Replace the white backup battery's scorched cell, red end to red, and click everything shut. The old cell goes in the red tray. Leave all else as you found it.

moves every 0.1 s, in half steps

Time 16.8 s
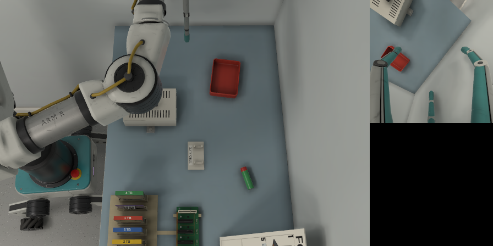C569 R498722425500600500492500600175t500404700i583548700m417548700e473664338

R498498500
R493502489t500506500i495497500m505497500
R485506470t500512500i490494500m510494500
R473514442500502500500t500512500i490494500m510494500
R462520415500504500500t500511500i491495500m509495500
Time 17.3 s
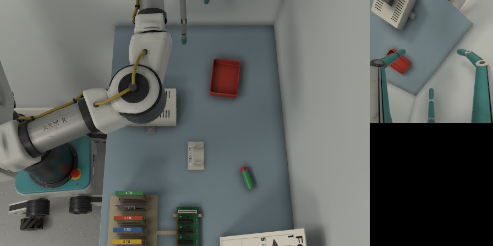C569 R496724420500600500492500600154t500417700i573542700m427542700e475665333

R452526392t500511500i490495500m510495500
R446528379500504500500t500511500i490495500m510495500e530524369
R443530372500506502500t500511500i491495500m509495500e522522366
R443532372500506502500t500511500i491494500m509494500
R443532372498506502500t500511500i491494500m509494500
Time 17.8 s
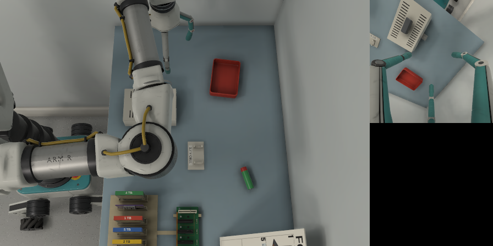C569 R485730395501600501496499600119t500435700i558533700m442533700e481670306

R442532374498506502500t500511500i490494500m510494500
R444532379t500511500i490494500m510494500
R447532385498504502500t500509500i491495500m510495500
R455530402t500511499i486492499m514492499
R465524425498504502500t500501500i499500500m501500500
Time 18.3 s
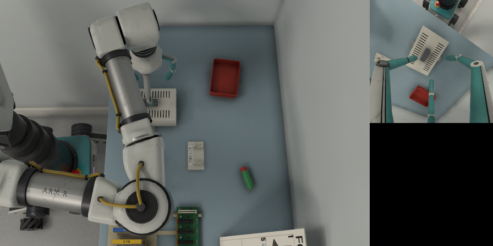C569 R475737371500600501499499600081t500452699i541523699m460523699e480675281

R477516455t500506499i492496499m507496499
R486508478t500498500i503502500m496502500
Ri502501500
hold
hold
Rt500499500
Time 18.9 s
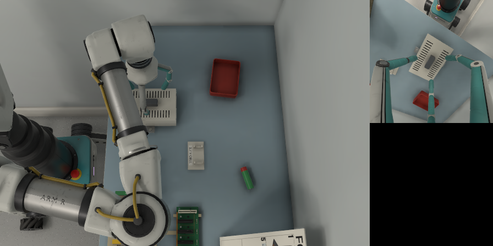C569 R473739366500600500500500600087t500450699i543525699m457525699e478677276

hold
hold
R498496504
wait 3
R498500502t500501500i499500500m501500500
R500514502t500506500i495497500m505497500
R502528502500498500500t500512500i490494500m510494500
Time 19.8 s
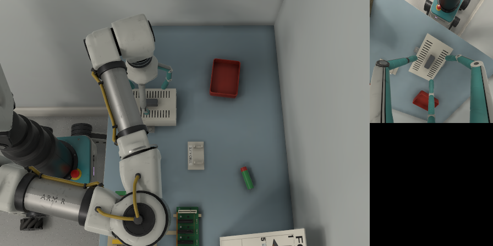C569 R473738367500600500500500600087t500450699i543525699m457525699e478677276

R502542502t500512500i490494500m510494500
R502544502t500512500i490494500m510494500e499522494
R500538502t500512500i490494500m510494500
R498526502t500512500i490494500m510494500
Rt500512500i490494500m510494500
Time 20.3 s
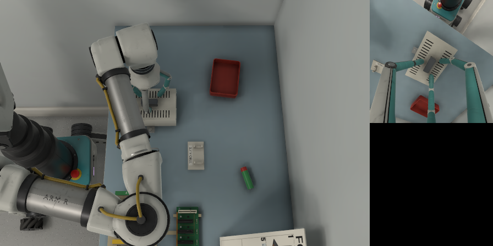C569 R474747367500600500500500600045t500472699i526515700m474515699e478681276

Rt500511500i490494500m510494500
R498500502t500511500i490494500m510494500
Rt500502500i489494500m510494500
Rt500504498i496498498m504498498
Rt500519492i481488490m519488490
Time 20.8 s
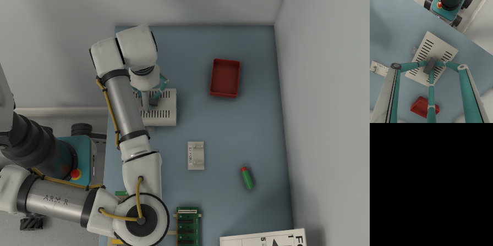C569 R473748367500600500500500600021t500480700i512508700m487508700e478681276

R498498498t500534485i467479480m533479480
R499494492t500540482i463475477m537475477
R499482494t500539482i472474481m529475481
R498468496t500539482i472471480m529472480
R498452498500500498500i472470480m529470480
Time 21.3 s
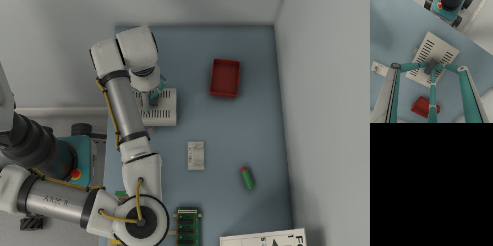C569 R474746366500600500500500600010t500484697i504509695m496509695e478680275

R496450504t500537484i473470481m528470481
R499456526
R500466554i467475478m533475478
R500480589t500538483
R499492613
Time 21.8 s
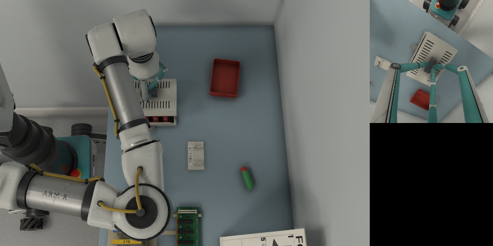C569 R474738372500600500500500600010t500485697i504509696m497509695e480676282

R499500629
R500508633t500534485i466473477
R501518631
R500530623e495510612
R498542598
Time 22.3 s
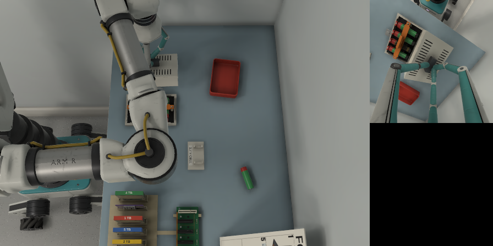C569 R474741398500600499500501600010t500487696i504510696m497510696e481677308

R498550570
R499548538
R498540516
R497538506t500535485
hold
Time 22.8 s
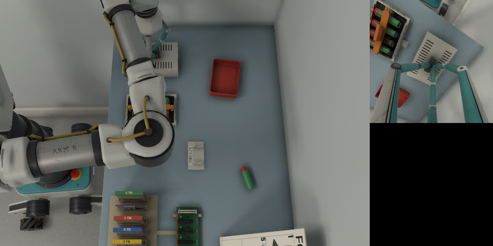C569 R475748407500600500499500600007t500488696i504508695m497508695e480680316

hold
hold
R498510502t500528489i472478482m527478483
R498500502t500505498i495491496m504492496
R498492502t500478503i524508504m476508504
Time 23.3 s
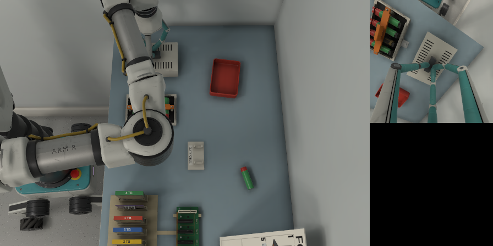C569 R475748407500600500499500600007t500487696i504508695m497508695e480680317

R498484502t500469503i535515504m465514504
R496472498t500465503i533517504
R497462490t500484501i516509501m484509501
R498464470t500497500
R497472443t500503500
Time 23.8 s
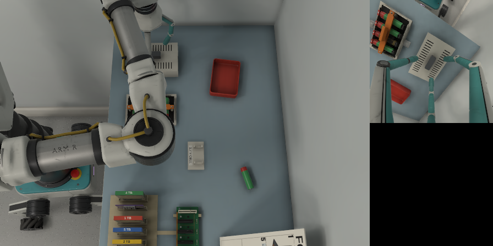C569 R475743406500600500500500600077t500453699i538523700m462522699e481677315

R496484411
R495494389
R495504376e500504377
R495508375
R494512378
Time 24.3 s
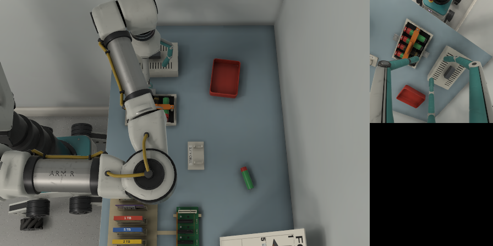C569 R474742384501600501500499600076t500455699i538523700m462522699e481677293

R495512391
R494512413
R497510439
R498506468
R497504488
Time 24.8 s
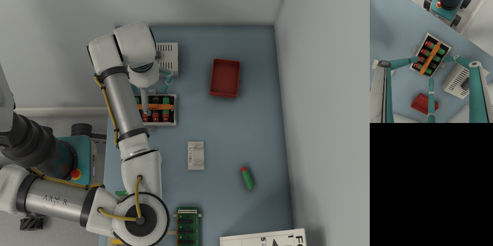C569 R474744367500600501499499600076t500455699i538523700m462522699e478679275

hold
hold
R498498502
hold
R498506502t500505500i495497500m505497500
R498520502t500511500i490494500m509494500
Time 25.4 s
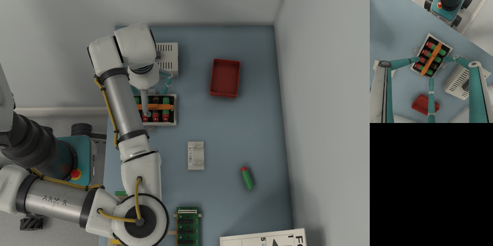C569 R473745366500600500500500600074t500456699i538522700m463522699e478680275

R498534500t500512500i490494500m510494500
R498540500t500512500i490494500m510494500
R498538500t500511500i489494500m510494500
R498528502t500511500i489494500m510494500
R498518502t500511500i489494500m510494500
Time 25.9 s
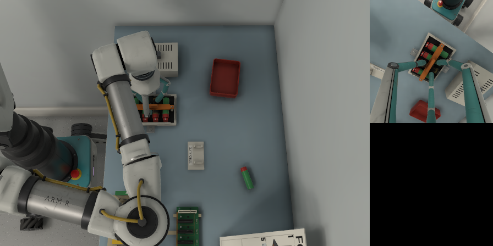C569 R473753366500600500500500600032t500478699i519511700m480511699e478684275

R498508502t500511500i489493500m510494500
Rt500511500i490494500m510494500
Rt500504499i494496498m506497498
Rt500516494i479488490m520488491
Rt500527488i467480481m532481482
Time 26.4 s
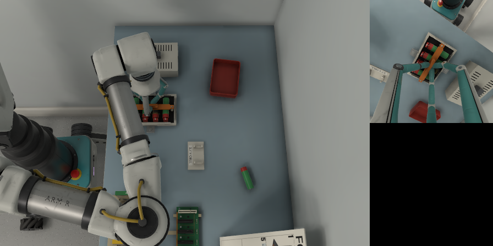C569 R473754366500600500500500600004t500489698i504505697m494505697e478685275

Rt500534483i463476476m537477477
Rt500535483i465475477m535476477
Rt500535483m536475477
R498496498t500535483i464473476m536474476
R499492492i464473475
R499484492
R499472492i465471475m536472476
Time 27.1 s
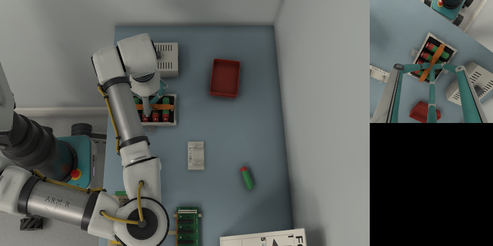C569 R474753366500600501499499600002t500491697i503506697m496506697e477685274

R499462492498498500500i465470475m539474474
R501464492500496500500i462475474m539475474
R511474479500486500500i461475474
R519484460500478500500
R531500441500464500500i461474473e477496437
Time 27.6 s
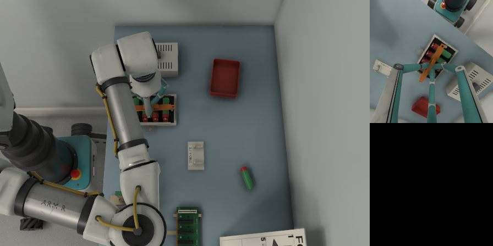C569 R475747362500600500493500600002t500491697i503505697m496505697e476682270

R537514428500456500500e471502426
R539526422498450500500
R539534422498448500500
R536540432498452500500
R529544443500460500500
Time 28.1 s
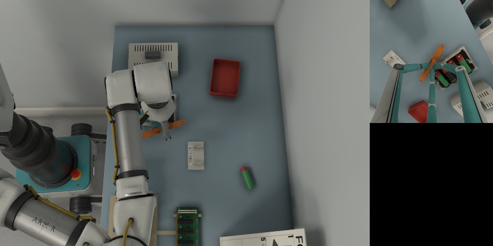C569 R483753346500600500461500592002t500491697i503505697m496505697e470683256

R518542464500474498500
R508536483500486498500
R500524496
hold
hold
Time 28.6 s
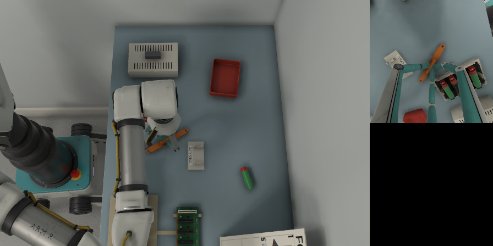C569 R486760341500600500450500587002t500491697i503505697m496505697e467687251

hold
hold
R498498502500498500500t500488500i503498503m498498503
Rt500490499
Rt500492497i502499502m499499502
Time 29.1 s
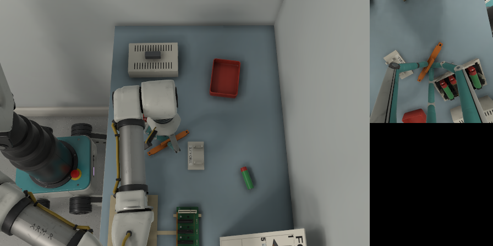C569 R486760341500600500449500586008t500482696i506503700m494503700e467687251

Rt500489498
Rt500493502
Rt500495504
hold
Rt500500502
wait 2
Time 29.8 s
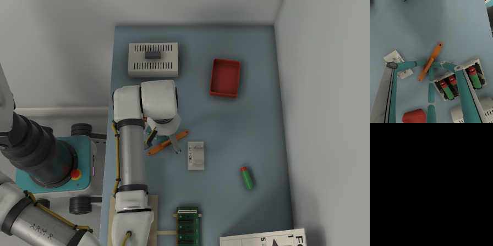C569 R486760341500600500449500586014t500474699i506503699m494503699e467687251

hold
R498496504
R498492504
R497478506500496500500
R495464509500490500500
R487454527500468500500
R476452546500446500500
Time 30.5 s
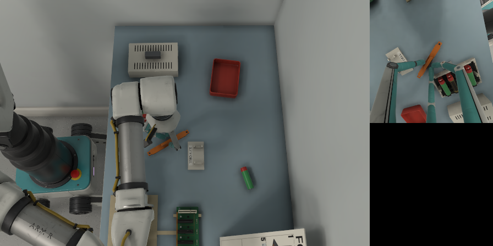C569 R485755343500600500444500583014t500474699i506503699m494503699e468685252

R466456566500424500500
R463464578498410500500e534476569
R460474584498402500500e534480572
R460484582500404500500
R463504572500414500500
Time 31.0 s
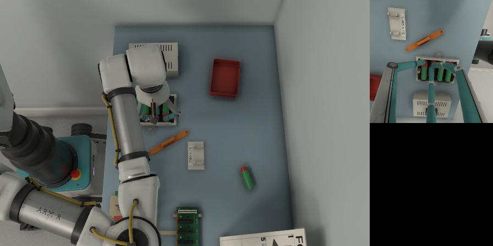C569 R478749358500600500407500536014t500474699i506503699m494503699e475680267

R471520557500430500500
R480534536500450500500
R490538519502468500500
R495538507
R496536504
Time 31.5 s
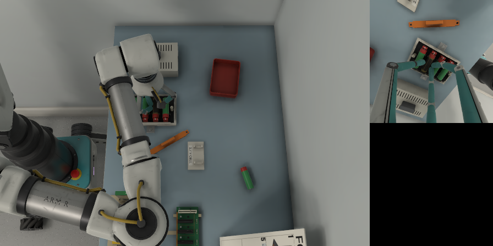C569 R474755365500600500400500501014t500474699i506503699m494503699e477684274

R498532502500498500500
R498528502
R498522502t500498500
Rt500495501i499501501m500501501
Rt500492502i499502502m500502502
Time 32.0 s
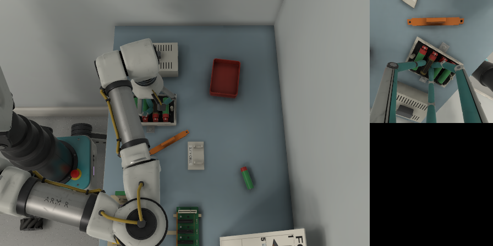C569 R475758365501600500400501499011t500476698i506503699m495502699e477687274

R498516500t500489503i498503502m499503503
Rt500487504i498504502
Rt500486504m498505503
Rt500485504i498506501m498506503
Rt500483503i498507500m498507502
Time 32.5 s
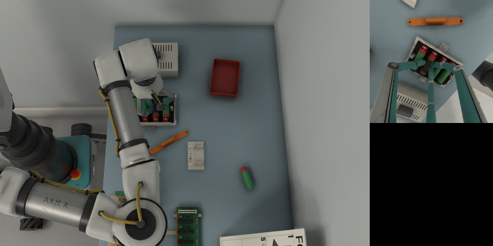C569 R474758365501600501400501499011t500475700i506502700m495502700e477687274

R502522500t500514495i481490491m518491491
R506528501t500529489i464481479m534481479
R508532501t500540482i452473467m547473467
R508530499t500537485
R508530499i454471468m544472469
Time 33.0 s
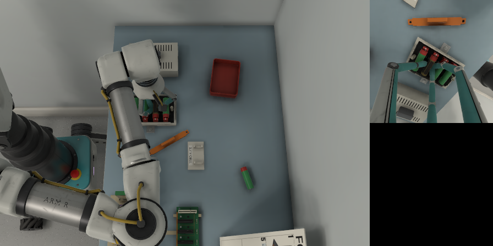C569 R475759365501600501400501499007t500481696i504505699m498505698e477688274

R508530499
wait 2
Rt500533487
hold
R504526498
R504514498
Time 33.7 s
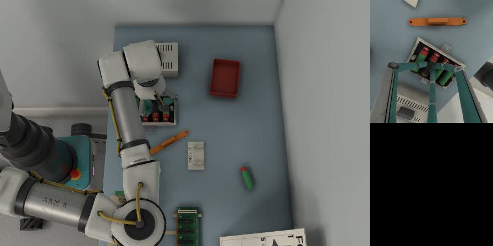C569 R476760365500600501400500499008t500482696i504506699m498506698e477688274

R504500498
R504490500i454470467
R504478500
R504470500
R504462500m545470468
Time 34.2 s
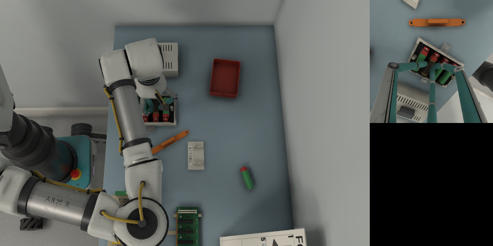C569 R476757365499600500400499499008t500481696i504505699m497505699e477686274

R502458502500502498500
R507458507
R530462520500508498500
R556470535500512500500e510478533
R584482552500520500500e514484550
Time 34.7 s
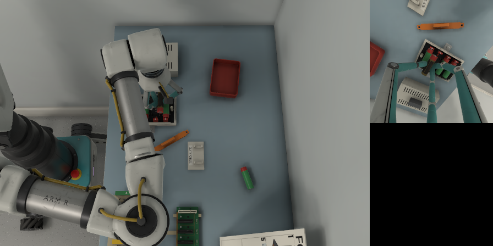C569 R481750368500600500400500503008t500481696i504505699m497505699e478682276

R603492563500524500500e515490564
R613500568500528500500e513496574
R617502568500530498500
R617504568500530498500
R615504566500530498500
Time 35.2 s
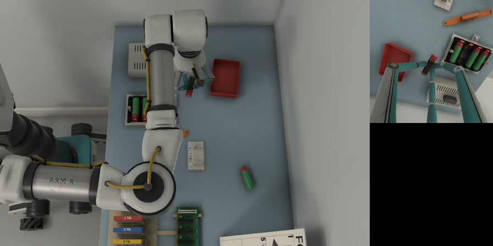C569 R501749379499600500402499520008t500481697i504505699m497505699e481680292

R609506563500526498500
R602506560500524498500
R581508548500518498500
R558508535500512496500
R532506520500506496500
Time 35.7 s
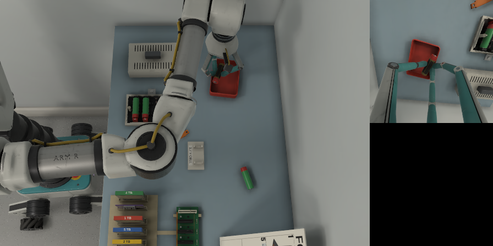C569 R523751392499600500407499537008t500481697i504505699m498505699e481681310

hold
hold
hold
hold
hold
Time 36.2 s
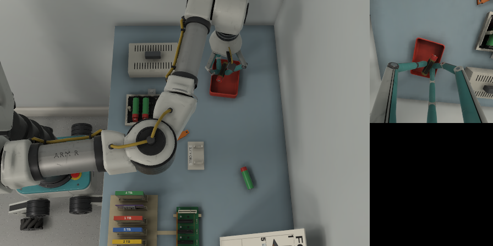C569 R526752393500600500408500538008t500481697i504505699m498505699e481681312

R496510502
R496524502
R494536501
R496538502e500516504
R496532502
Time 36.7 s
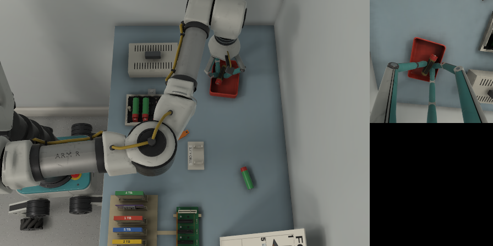C569 R525757393500600500408500538008t500481697i504505699m498505699e481684312

R496522502
hold
hold
R498500502
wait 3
Rt500505497i482487490m516488491
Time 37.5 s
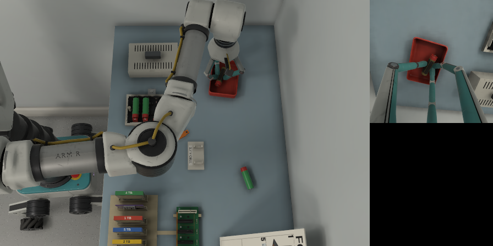C569 R525760393500600500408500538007t500481697i504505699m498505699e481684312

Rt500484500i499497498m500497499
Rt500484500
Rt500483501
Rt500488501
Rt500496502
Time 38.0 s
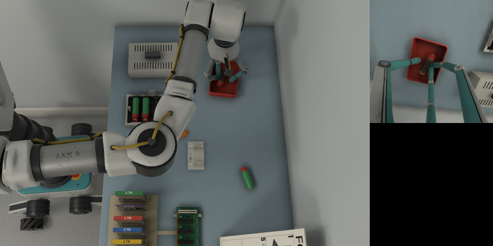C569 R525760393500600500408500538022t500458697i506502698m495502698e481684312

Rt500502502
hold
hold
hold
R498496502
R496490502
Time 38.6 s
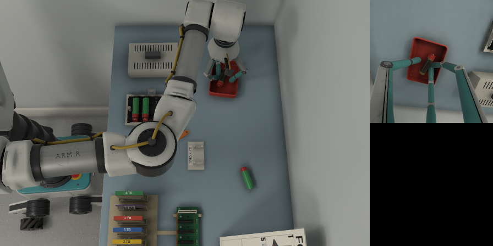C569 R525760393500600500408500538021t500460699i506502698m495502698e481684312

R496474502500504500500
R496456500500512500500
R501430488500532500500
R505414474500552500500
R514414449500570500500
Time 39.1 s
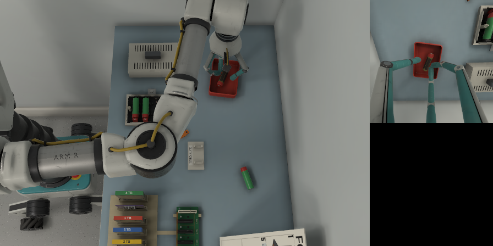C569 R526748391500600501417500555021t500460699i506502698m495502698e481680310

R519430424500580502500e505466442
R525458404498586502500e501478426
R527482394500590502500e500490417
R527502392500594500500
R529510393500594500500
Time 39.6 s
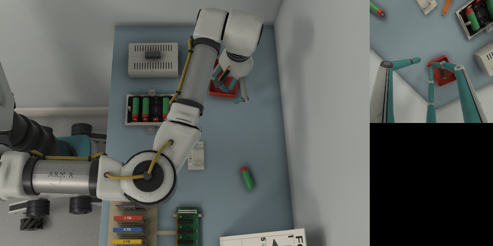C569 R531742370500600501465499594021t500460699i506502698m495502698e481676294

R529514395498594500500
R526514396498594502500
R526514398498596502500e486510432
R526514396500596500500e486508432
R529514395500596500500e484508434
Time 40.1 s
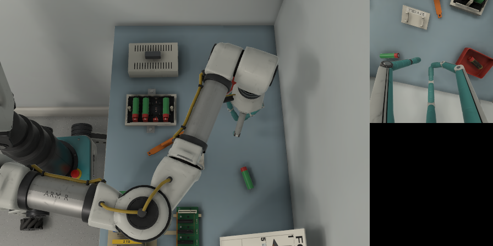C569 R537745348500600500532500595021t500460699i506502698m495502698e479678279

R529514393500594500500e481510435
R529516389500594500500e481512437
R530516387498592500500e479512441
R530518387498588500500e478512445
R527516392500578500500e480510451
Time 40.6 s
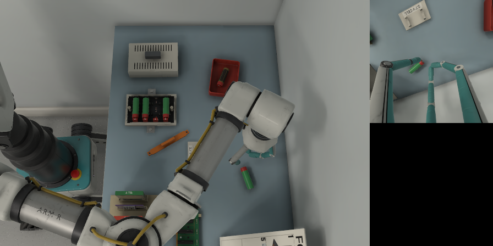C569 R544749325500600500583500555021t500460699i506502698m495502698e475680265

R522516414500562500500
R515514437500542500500
R508508465498524500500
hold
hold
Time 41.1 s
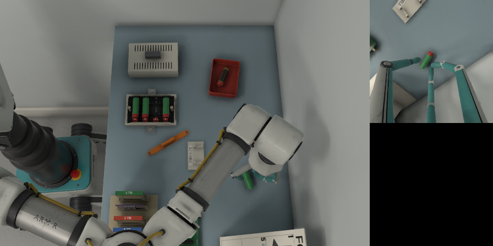C569 R547752314500600500594500533021t500460699i506502698m495502698e472681259

hold
hold
R496512502500502500500
R494526499500506498500
R494538497
R496540498500506500500
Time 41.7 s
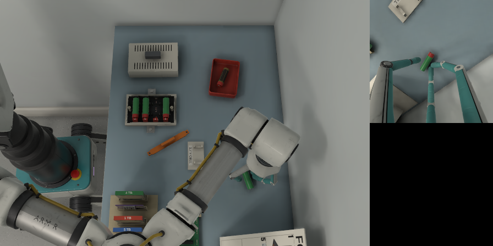C569 R546756314500600500595500530021t500460699i506502698m495502698e472683259

R496532498
R498524500500502500500
hold
R498502502
hold
hold
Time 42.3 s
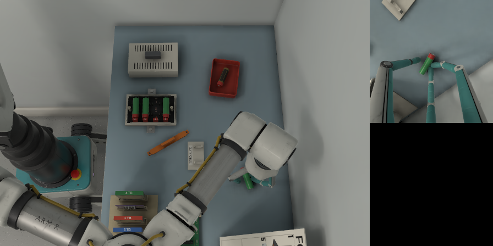C569 R546760314500600500596500529021t500460699i506502698m495502698e471686259

hold
R494498499t500503500i502503501m497503501
R492498499t500508500
R490498499t500512500
Rt500512500
Rt500512500
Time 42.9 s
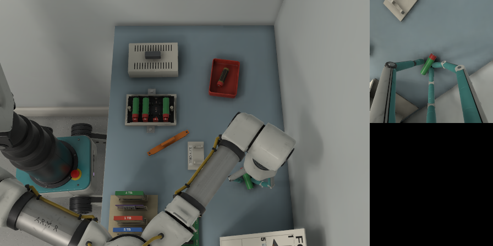C569 R545761313500600500596500529017t500472699i507504699m493504699e471686258

R496494502t500512500
R496478502500492500500t500501500i499499500m501499500
R494456503500482500500t500504498i490492496m510493496
R486428512500462500500t500510495i481487491m518487491e500466496
R471408523500442500500t500517493i479487489m521487489e501456494
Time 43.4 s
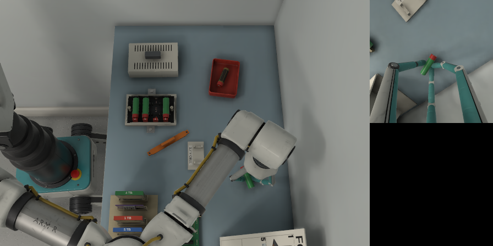C569 R545757313500600500594500535011t500476699i505504699m495504699e471684257

R449408538500424500500t500518494i481489490m518489491e497458490
R427420552500412500500i480488490m520488490e495466487
R412444564500404500500
R405466569500402500500
R403482571500400502500
